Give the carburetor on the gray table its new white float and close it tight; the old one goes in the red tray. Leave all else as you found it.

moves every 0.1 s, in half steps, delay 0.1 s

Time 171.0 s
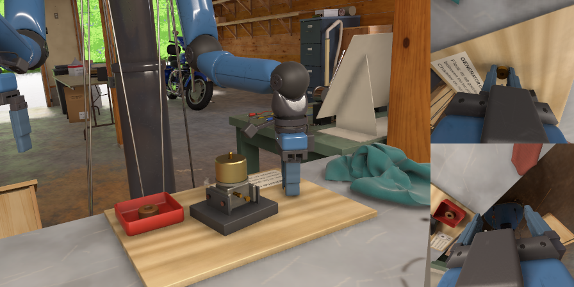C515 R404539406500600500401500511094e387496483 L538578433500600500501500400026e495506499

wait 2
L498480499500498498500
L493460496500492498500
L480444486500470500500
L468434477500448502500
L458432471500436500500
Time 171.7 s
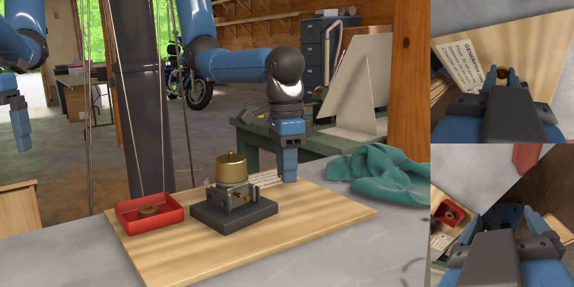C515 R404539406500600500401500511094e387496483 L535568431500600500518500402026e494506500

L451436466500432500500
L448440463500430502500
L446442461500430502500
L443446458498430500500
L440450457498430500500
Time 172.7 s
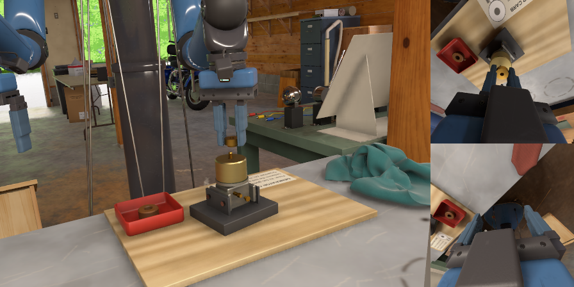C515 R404539406500600500401500511094e387496483 L507544411500600500597500474026e491503488

L498502499498498500500
hold
hold
L500506500
L500512500
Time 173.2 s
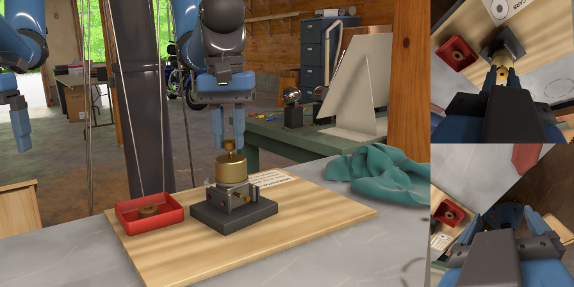C515 R404539406500600500401500511094e387496483 L506545411500600500597500475026e490503488

L500516500
L500514502
L500508502
hold
hold
L500502502502544500500
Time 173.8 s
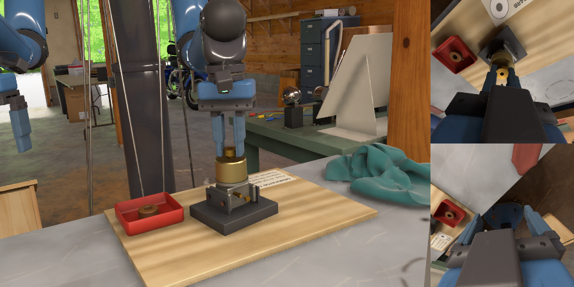C515 R404539406500600500401500511094e387496483 L507548411500600499597500475025e490503488

L500502502502590500500
L500502502500604500500
L500502502500604500500
L500502502502604500500
L500502502500604500500
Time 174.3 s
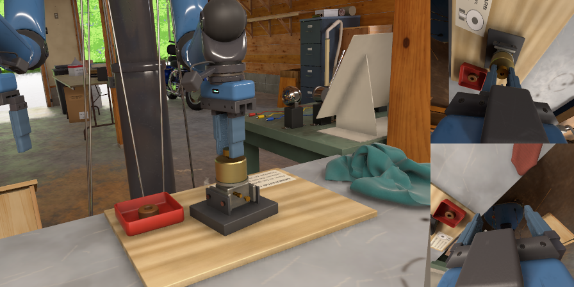C515 R403539406500600500401500511094e387496483 L506548411500600500556500417025e490503488

L500502502500604500500
L502502500500604498500
L502502500500604498500
L502502500500604500500
L502502500500604500500
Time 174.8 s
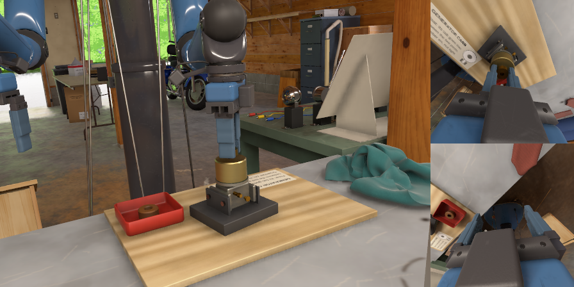C515 R403539407500600500401500511094e387496483 L506549411500600500460500408025e490503488

L502502500500604498500
L500502500500604500500
L500502500500604500500
L500502500500604500500
L500502498500604500500
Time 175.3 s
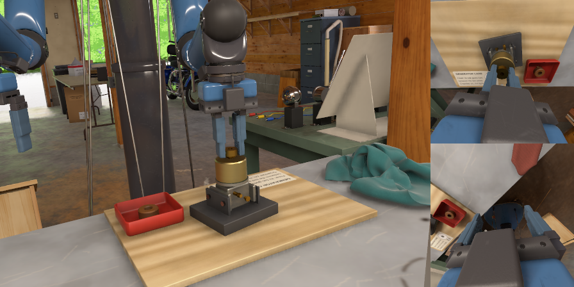C515 R404539407500600500401500511094e387496483 L507549411500600500401500483025e490503488

L500502498500604500500
L500502498498604500500
L500502498498604500500
L500502498500604500500
L498502499500604500500
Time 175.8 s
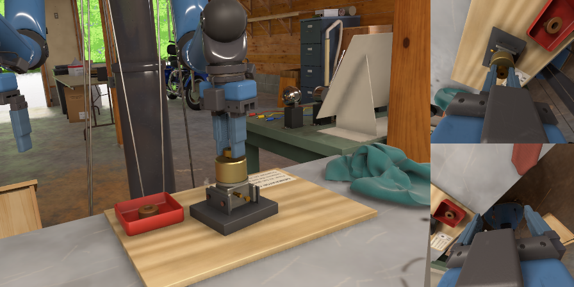C515 R404539407500600500401500511094e387496483 L507549411500600500432500573025e490503488

L498502500500604500500
L498502500500606500500
L498502500500604500500
L498502500500604500500
L498502500500604500500
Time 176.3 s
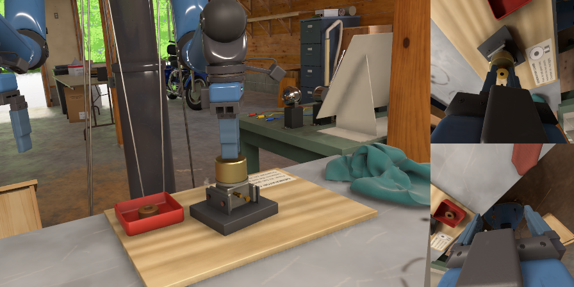C515 R404539406500600500401500511094e387496483 L507549411500600500525500597025e490503488

L498502500500604500500
L498502500500598500512
L499502502500560500500
L499502502500520500500
hold
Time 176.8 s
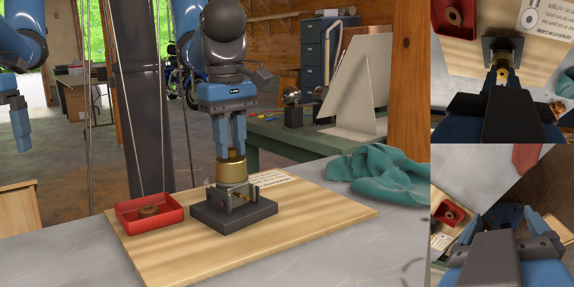C515 R404539406500600500401500511094e387496483 L507549411500600500589500545025e490503488

hold
hold
L500498500500492500500
L500498500500456500500
L500500500500418500500
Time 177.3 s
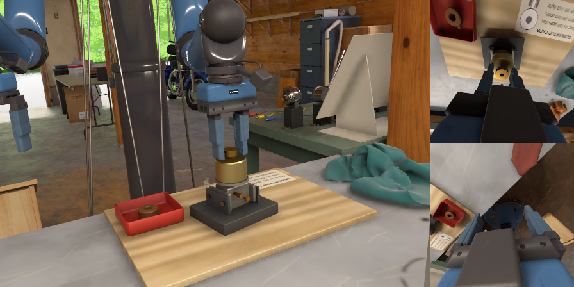C515 R404539406500600500401500511094e387496483 L507549411500600500587500550037e490503488

L500500500500402500500
L500500500500400500500
L500498500500398500500
L500498500500398500500
L500500500500398500500
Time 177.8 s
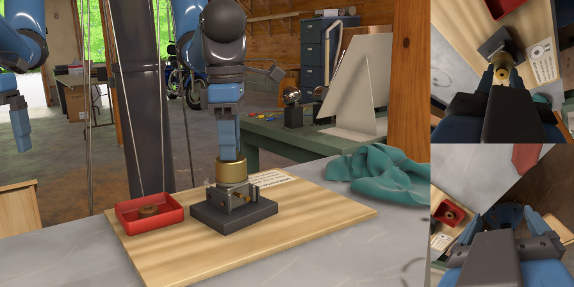C515 R404539406500600500401500511094e387496483 L507549411500600500510500599037e490503488

L500500500500398500500
L500500500500400500500
L500500500500398500500
L500500500500398500500
L500498500500398500500
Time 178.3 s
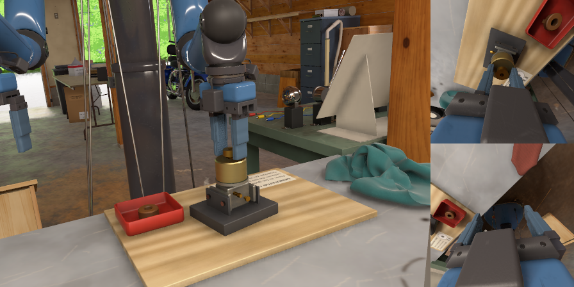C515 R404539406500600500401500511094e387496483 L507549411500600500423500564037e490503488

L500498500500398500500
L500500502500400500500
L500500502500400500500
L500500500500398500500
L500498500500398500500
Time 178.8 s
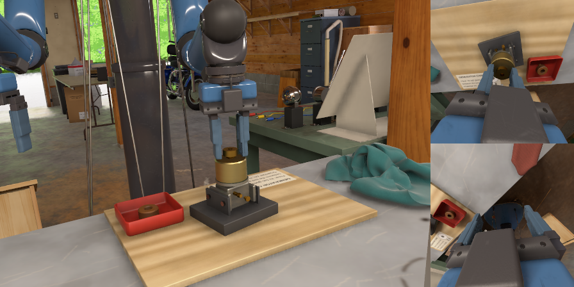C515 R404539406500600500401500511094e387496483 L507549411500600500404500472037e490503488

L500498500500398500500
L500500500500398500500
L498500500500398500500
L498500500500398500500
L500500500500398500500
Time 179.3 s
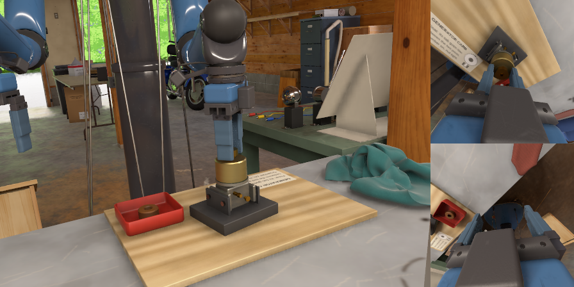C515 R404539406500600500401500511094e387496483 L506549411500600500471500404037e490503488

L500500500500398500500
L500498500500400500500
L500498502500400498500
L500498502500398498500
L500500500498398500500
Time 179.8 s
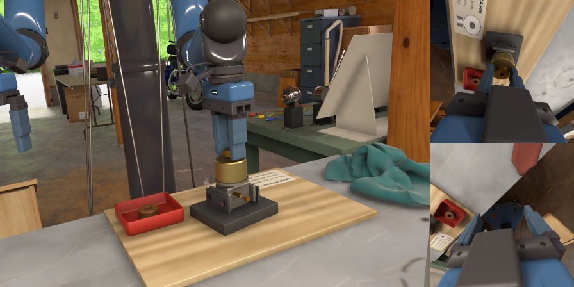C515 R404539406500600500401500511094e387496483 L507549411500600500563500422037e490503488

L500500500498406500500
L500500500500442500500
L500500500500480500500
hold
L500500502500500500479
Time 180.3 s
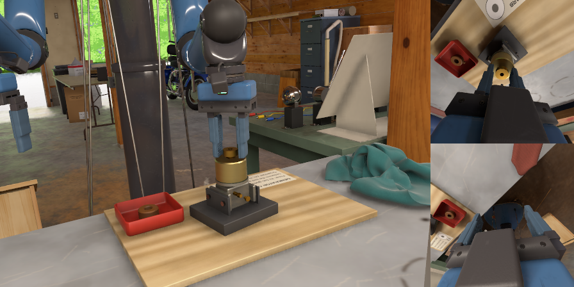C515 R404539406500600500401500511094e387496483 L507549411500600500595500467037e490503488

hold
hold
hold
hold
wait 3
L500498500500544500500
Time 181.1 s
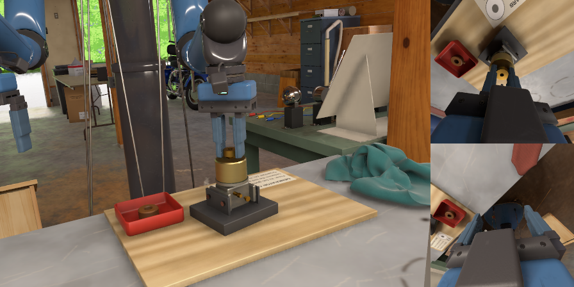C515 R404539406500600500401500511094e387496483 L507549411500600500594500467025e490503488

L500498500500588500500
L500498500500600500500
L500498500500602500500
L500498500500602500500
L498498500500602500500
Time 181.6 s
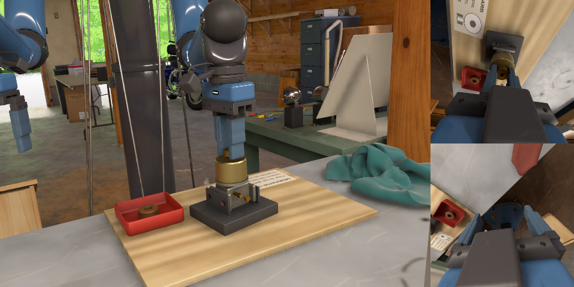C515 R404539406500600500401500511094e387496483 L507549411500600500549500413025e490503488

L498498500500602500500
L498498500500602500500
L498498500500602500500
L498498500500602500500
L500498500500602500500
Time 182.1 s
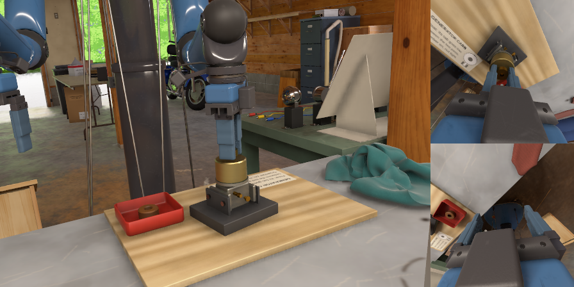C515 R404539406500600500401500511094e387496483 L507549411500600500455500411025e490503488

L500498500500602500500
L500498500500602500500
L498498500500602500500
L498498500500602500500
L500498500500602500500
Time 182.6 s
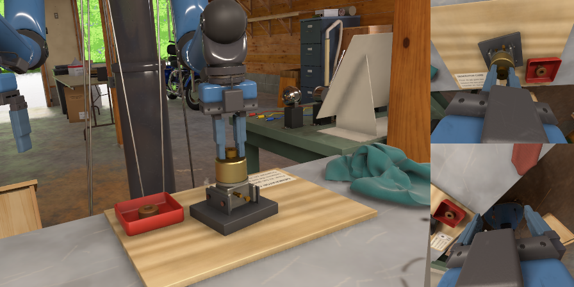C515 R404539406500600500401500511094e387496483 L507549411500600500401500488025e490503488

L500498502500602500500
L500498502500602500500
L500498500500602500500
L500498500500600500500
L500498500500602500500
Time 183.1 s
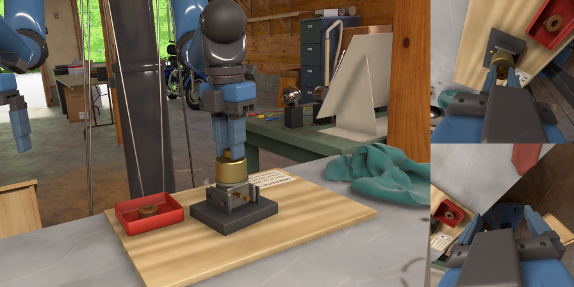C515 R404539406500600500401500511094e387496483 L507549411500600500435500576025e490503488

L500498500500602500500
L500498500500602500500
L500498500500602500500
L500498500500602500500
L500498500500602500500
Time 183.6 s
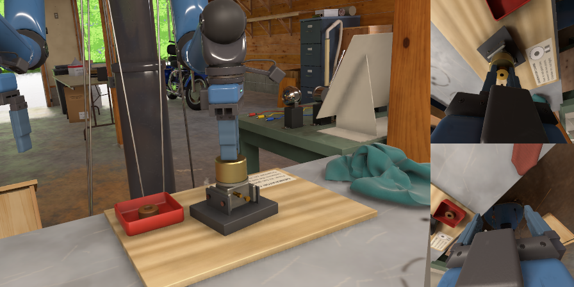C515 R404539406500600500401500511094e387496483 L507549411500600500527500596025e490503488

L500498500500602500500
L500498500500594500512
L500498500500558500500
L500498500500520500500
hold
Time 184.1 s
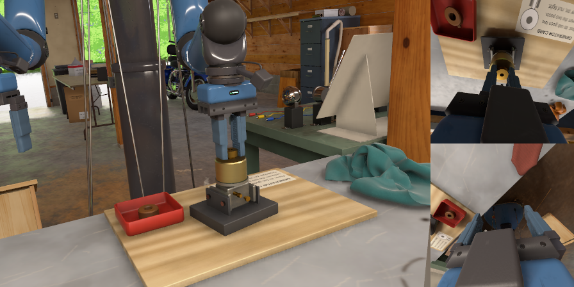C515 R404539406500600500401500511094e387496483 L507549411500600500590500545026e490503488

L500498500500492500500
L500500500500456500500
L500500502500418500500
L500500502500402500500
L500500500500398500500
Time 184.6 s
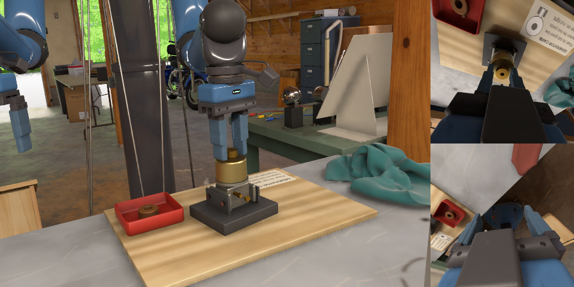C515 R404539406500600500401500511094e387496483 L507549411500600500571500570037e490503488

L498500500500398500500
L498498500500398500500
L500498502500398500500
L500500500500398500500
L500500500500398500500
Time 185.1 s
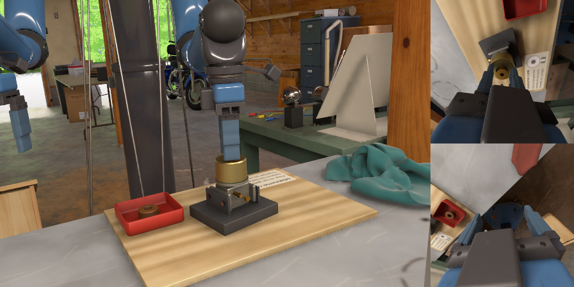C515 R404539406500600500401500511094e387496483 L506549411500600500481500598037e490503488

L500500500500398500500
L500498500500398500500
L500498500500400500500
L500500500500400500500
L500500502500398500500
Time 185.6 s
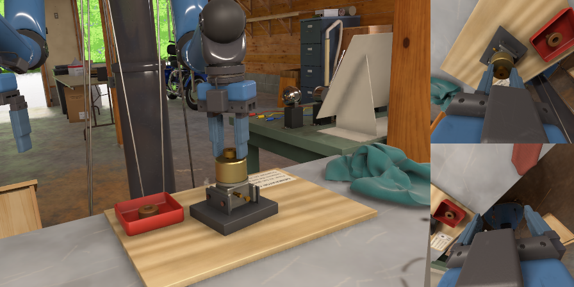C515 R404539406500600500401500511094e387496483 L506549411500600500408500539037e490503488

L500498502498398500500
L500500500498398500500
L500500500500398500500
L500500500500398500500
L500500500500398500500
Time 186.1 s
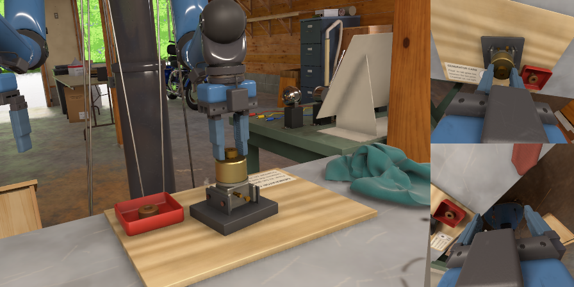C515 R404539406500600500401500511094e387496483 L507549411500600500417500445037e490503488

L500500500500398500500
L500498500500398500500
L500498500500400500500
L500498500498400500500
L500500502498398500500
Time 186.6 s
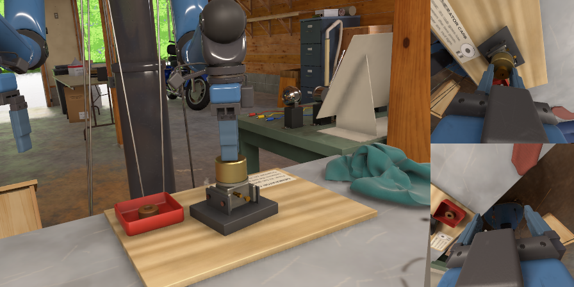C515 R404539406500600500401500511094e387496483 L507549411500600501499501400037e490503488

L500500502500398500500
L498500500500398500500
L498500500500398500500
L500500500500406500500
L500498500500442500500
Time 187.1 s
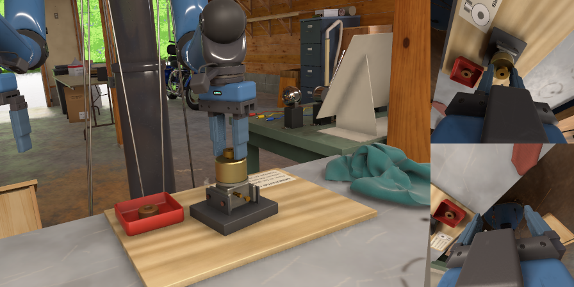C515 R404539406500600500401500511094e387496483 L506549411500600500583500444037e490503488

hold
L500500500500498500500
L500500500500500500479
hold
hold
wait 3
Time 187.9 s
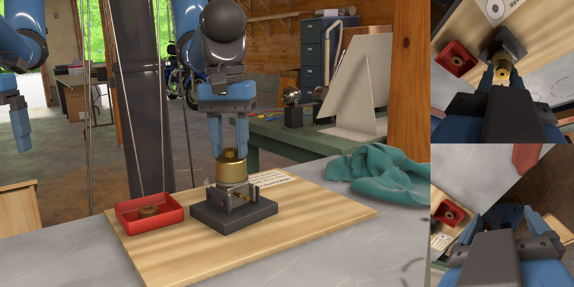C515 R404539406500600500401500511094e387496483 L506549411500600500594500467037e490503488

hold
hold
hold
hold
L500500502500544500500
L500500502500588500500
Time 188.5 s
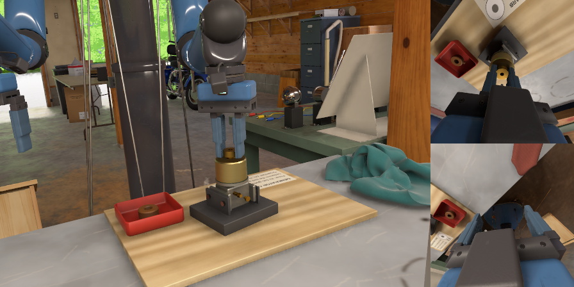C515 R404539406500600500401500511094e387496483 L507549411500600500593500463025e490503488

L500500502500600500500
L500500502500600500500
L500500500500602500500
L500500500500602500500
L500500500500602500500
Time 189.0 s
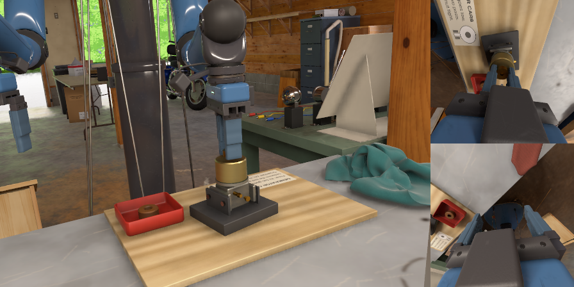C515 R404539406500600500401500511094e387496483 L506549411500600500522500402025e490503488

L500500500500602500500
L500500500500602500500
L500500500500602500500
L500500500500602500500
L500500500500602500500
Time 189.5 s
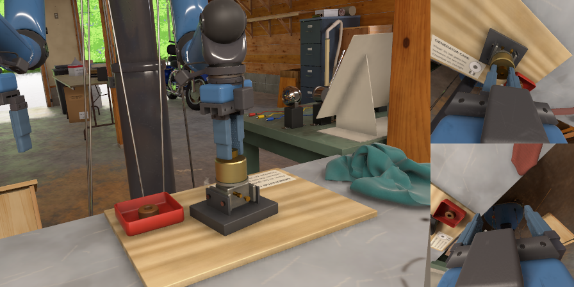C515 R404539406500600500401500511094e387496483 L506549411500600500431500428025e490503488

L500500500500600500500
L500500500500602500500
L500500500500602500500
L500500500500602500500
L500500500500602500500
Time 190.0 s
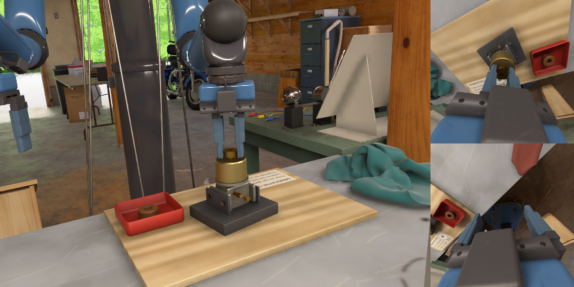C515 R404539406500600500401500511094e387496483 L507549411500600500401500517025e490503488

L500500500500602500500
L500500500500602500500
L500500500500602500500
L498500500500602500500
L498500500500602500500
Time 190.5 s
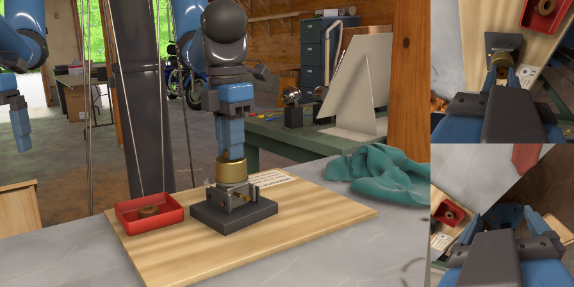C515 R404539406500600500401500511094e387496483 L507549411500600500460500592025e490503488

L498500500500602500500
L498500500500602500500
L498500500500602500500
L498500500500602500500
L498500500500602500500
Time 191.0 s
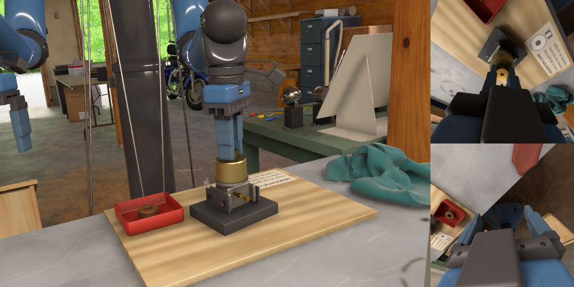C515 R404539406500600500401500511094e387496483 L507549411500600500554500584025e490503488

L498500500500594500512
L498500500500558500500
hold
L499500502500502500500
hold
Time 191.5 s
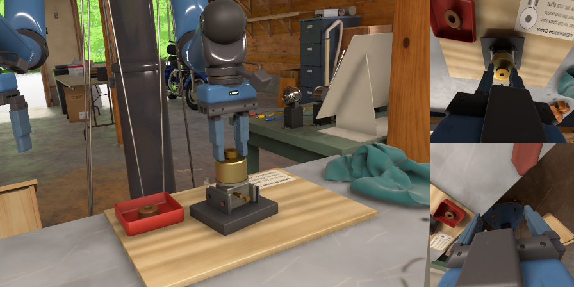C515 R404539406500600500401500511094e387496483 L506549411500600500590500543037e490503488

L502498500
L502498500500492500500
L500500500500454500500
L500500500500414500500
L500500500500396500500
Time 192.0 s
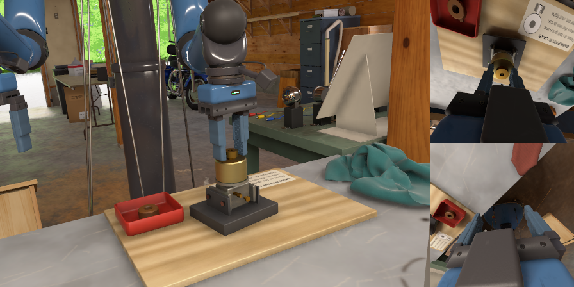C515 R404539406500600500401500511094e387496483 L507549411500600500577500564037e490503488

L500498500500392500500
L500498500500392500500
L500500500500392500500
L500500500500392500500
L500500502500392500500
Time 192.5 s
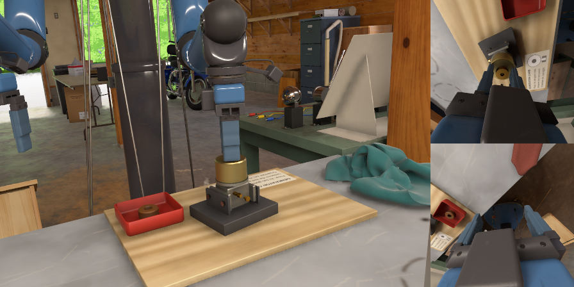C515 R404539406500600500401500511094e387496483 L507549411500600500484500599037e490503488

L500498502500394500500
L500498500500394500500
L498500500500392500500
L498500500500392500500
L500500500500392500500
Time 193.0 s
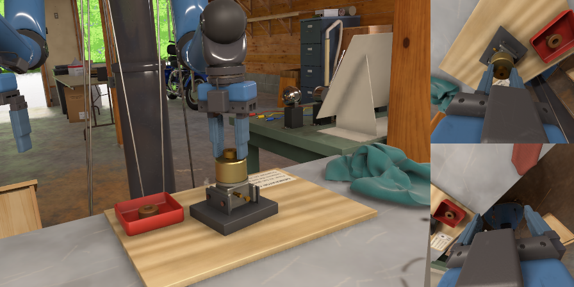C515 R404539406500600500401500511094e387496483 L506549411500600500407500536037e490503488

L500500500500392500500
L500500500500392500500
L500500502500394500500
L500498502500394500500
L500498500500396500500
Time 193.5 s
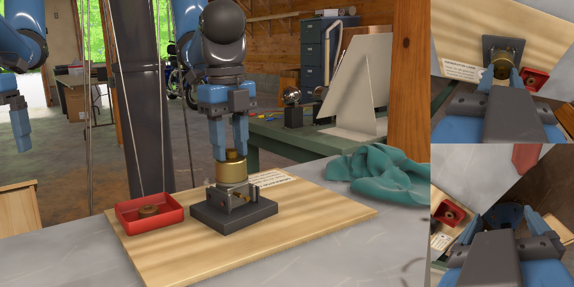C515 R404539406500600500401500511094e387496483 L507549411500600500421500438037e490503488

L500500500500418500500
L500500500500444500500
L500500500500470500500
hold
hold
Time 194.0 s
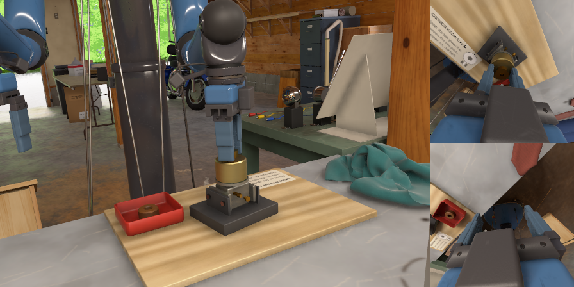C515 R404539406500600500401500511094e387496483 L507549411500600501467501406037e490503488

L500498500498500500479
hold
hold
hold
hold
